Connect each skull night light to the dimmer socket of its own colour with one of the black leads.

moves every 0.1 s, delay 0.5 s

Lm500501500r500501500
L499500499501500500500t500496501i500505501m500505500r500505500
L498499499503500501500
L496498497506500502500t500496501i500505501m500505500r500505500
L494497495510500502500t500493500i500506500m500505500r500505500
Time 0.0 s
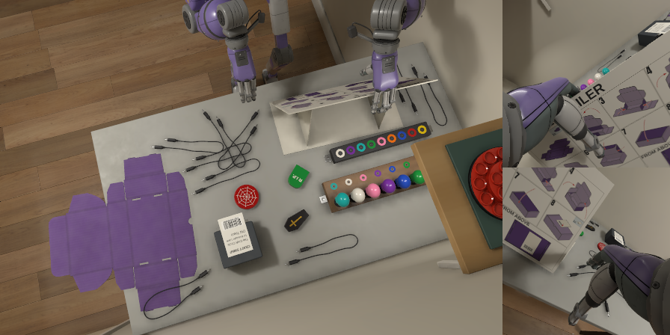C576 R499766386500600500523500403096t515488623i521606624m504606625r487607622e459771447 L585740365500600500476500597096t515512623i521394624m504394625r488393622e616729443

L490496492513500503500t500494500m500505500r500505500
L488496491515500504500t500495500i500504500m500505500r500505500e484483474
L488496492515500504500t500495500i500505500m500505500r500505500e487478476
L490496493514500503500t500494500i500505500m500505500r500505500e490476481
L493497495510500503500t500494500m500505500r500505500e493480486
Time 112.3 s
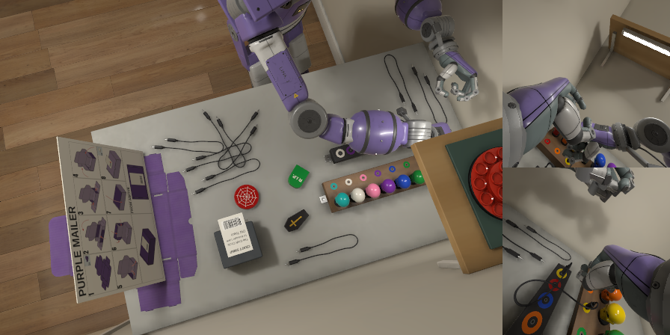C576 R639773344510599502595490530000t535565602i521542564m505540564r489538559e539722339 L640737357465526410414529542011t518471606i517435608m507456574r490460566e613754478

R499513500
R500510500
R499510499
R499511500i500501500
R498513500
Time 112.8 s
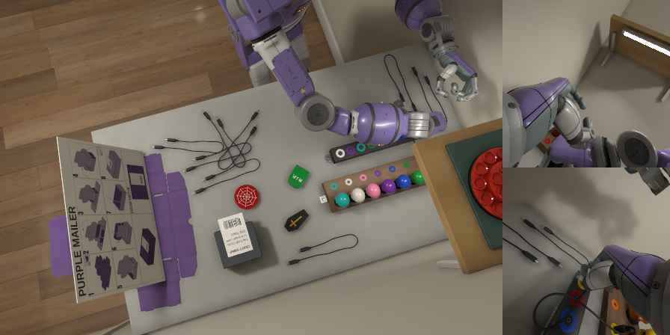C576 R641786353509600503593491535000t535565602i521542564m505540564r490538559e543728346 L640737357465526410414529542011t518471606i517435608m507456574r490460566e613754478

R497515501
R497517501
R496519501500499503500
Ri500500501
Rm499499501
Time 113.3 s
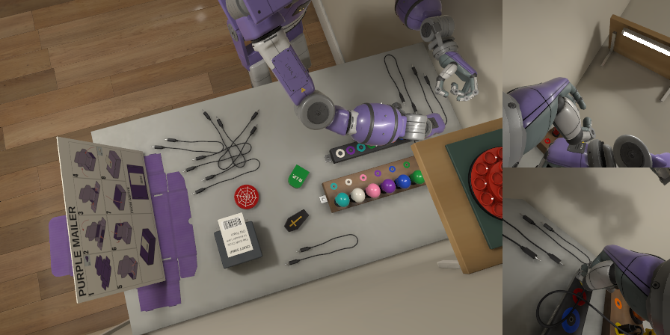C576 R642788353510599503593489535000t535565602i521542563m506540564r490538559e543729347 L640737357465526410414529542011t518471606i517435608m507456574r490460566e613753478

hold
hold
R498502501500500502500i500500502
R500489500500500500500 L502501500501500500500
R500474500m499499501 L502501500504500500500
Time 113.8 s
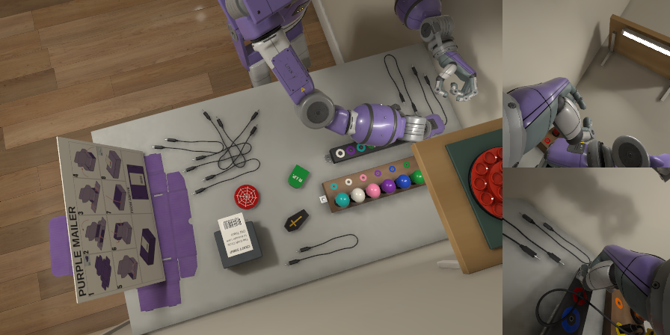C576 R641790353511599503593489536000t535565602i520542563m506541563r490538559e543730348 L640737357465526410414529542011t518471606i517435608m507456574r490460566e613754478

R499461499500500498500e492484482 L502502501507500500500
R491456497499501495500 L503505502512499501500
R483456494497502491500i501500500m501501499 L505508502517499501500
R474460492496503487500i500500499 L507510502521499501500
R468468491496503485500 L508510502522498501500
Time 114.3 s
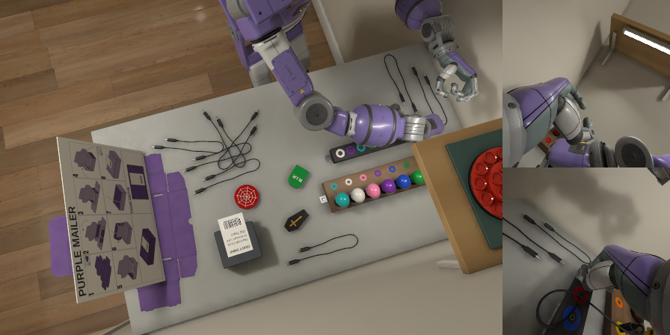C576 R642785353511599503593488535000t535565602i520542564m505540564r490538559e542729345 L640738357465528411414527543011t518471606i517435608m507456574r490460566e613754478

R470475492497503485500 L507509502521498501500
R477479493498502488500 L506508502517499501500
R485485495498502492500 L505506502512499500500
R491490497499501495500 L503504501507500500500
L501502500503500500500
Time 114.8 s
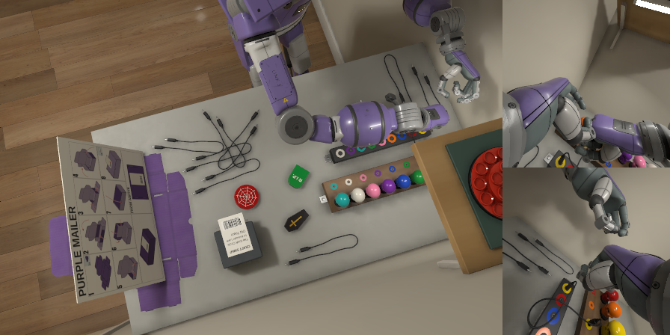C576 R632763349529596497591473533000t535565602i520542563m506540564r490538559e523725333 L643742358466553423413512547011t518471606i517435608m507456574r490460566e620751474

L500501500
hold
hold
hold
L500500500
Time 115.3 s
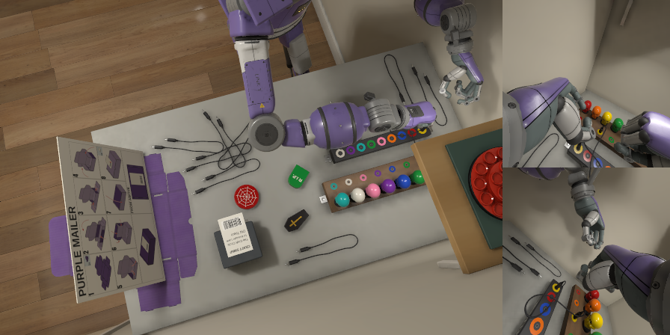C576 R625755347543590493587461531000t535565602i520542563m506540564r490538559e511727331 L645745359466567434412503547011t518471606i517435608m507456574r490460566e626748470

R500500500 B496498500
B485492500
B471485500
B460479500
B455477500
B458479500
B468484500
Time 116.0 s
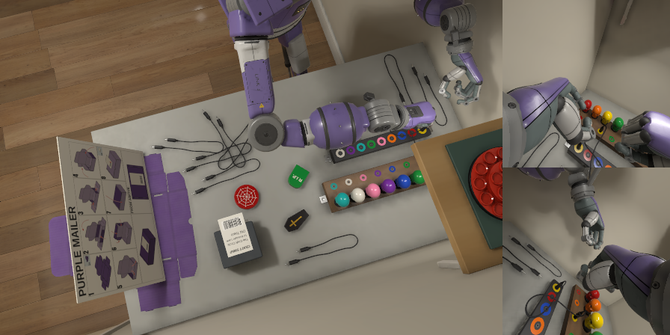C576 R624756348542591493587462531000t535565602i520542563m506540564r490538559e509727332 L644746360466567434412502547011t518471606i517435608m507456574r490460566e624748471

B482491500
hold
hold
hold
hold
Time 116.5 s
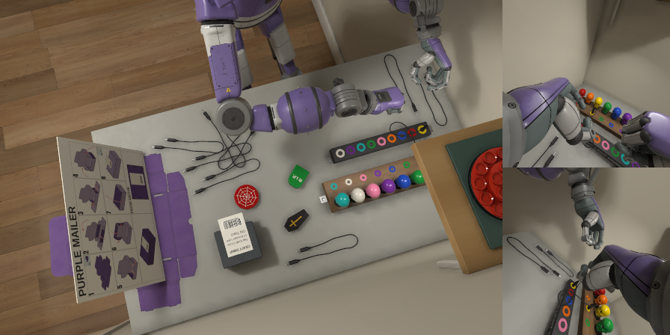C576 R601755359543590493587462531000t535565602i520542563m506540564r490538559e488727343 L622745372467567434412503547011t518471606i517435608m507456574r490460566e603748482

hold
hold
hold
R500499500 L502503503502498500500
R498498501 L503506507504496500500
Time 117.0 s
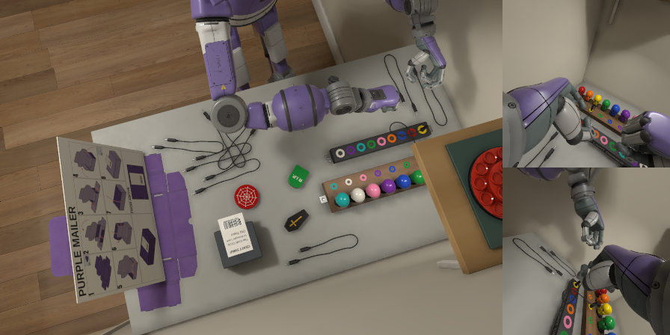C576 R601755359542590493587462531000t535565602i520542563m506540564r490538559e487727343 L621746372466567434412502547011t518471606i517435608m507456574r490460566e602748482

R497496501500500499500 L505511512508494499500
R497495502500501498500 L508516518512491499500
R496494503 L512521525516488498500
R495493504501501498500 L514524529517487498500
R495491503 L516525531518486498500
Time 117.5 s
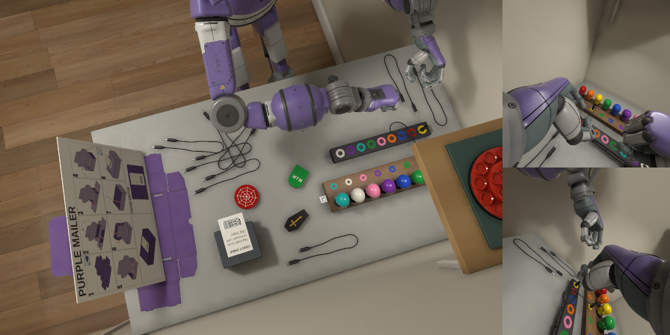C576 R601755360542590493587462531000t535565602i520542563m506540564r490538559e487727343 L622747373468569435411501545011t518471606i517435608m507456574r490460566e602748483

R495492503501501498500 L516525531518486498500
R495492503 L516525532517486498500
R494493503500501498500 L516526532517486499500
R494491503500501498500 L516527531518486499500
R494492503501501498500 L516527530518487498500
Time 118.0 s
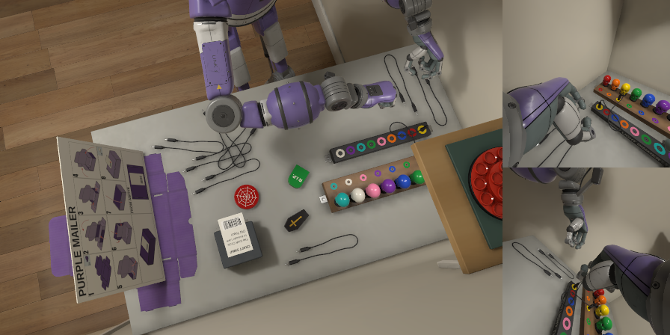C576 R598751361545589493586459530000t535565602i520542563m506540564r490538559e484728343 L629758387483585450403495524011t518471606i517435608m507456574r490460566e602747486

R494491504501500498500 L516529529518486498500e504498497
R493491504500501498500 L514530527518486498500
R494490503500501498500 L511530520515489498500
R495492503501501498500 L507529513511492499500
R496494503 L504524508507495500500
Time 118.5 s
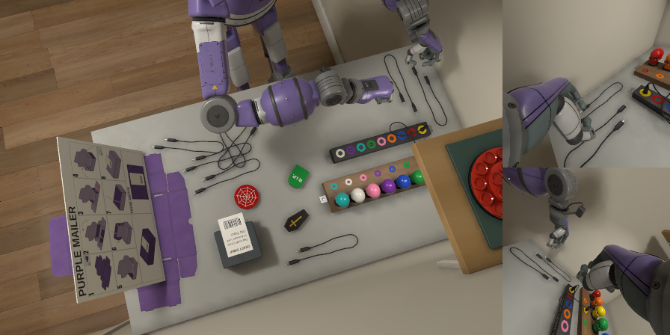C576 R596747363548587493585456528000t535565602i520542563m506540564r490538559e480728344 L638772405495597477400494497011t518471606i517435608m507456574r490460566e602746487

R497497502500500499500 L501516503
R499498501 L500508501
L500503500
hold
hold
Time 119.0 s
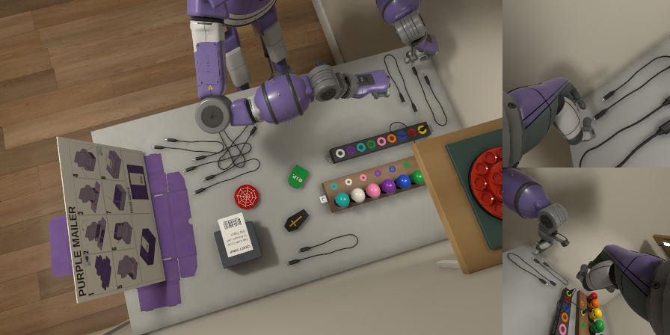C576 R593742365551586493584452526000t535565602i520542563m506540564r490538559e478729344 L643788415499600500402499478011t518471606i517435608m507456574r490460566e602748483

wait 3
L500502499
L501504498
L503507495
L504511493500500499500
L503513494
L502513497
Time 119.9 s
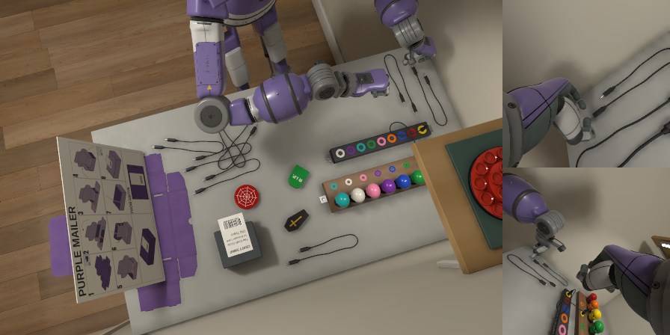C576 R592742365551585493584452527000t535565602i520542563m506540564r490538559e477729344 L643790415500600500402500478011t518471606i517435608m507456574r490460566e601748483

L502510499499500500500
L500507499
hold
L500501500
hold
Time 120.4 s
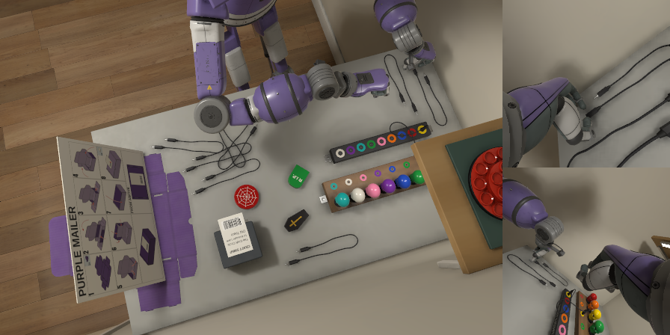C576 R592742365551585493584452527000t535565602i520542563m506540564r490538559e477729344 L645795413500600500402500478011t518471606i517435608m507456574r490460566e600750480

hold
Lt500495500i501505500
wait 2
Lt500498500i500504500
L500501500i500504501
Lt500498500i500504501
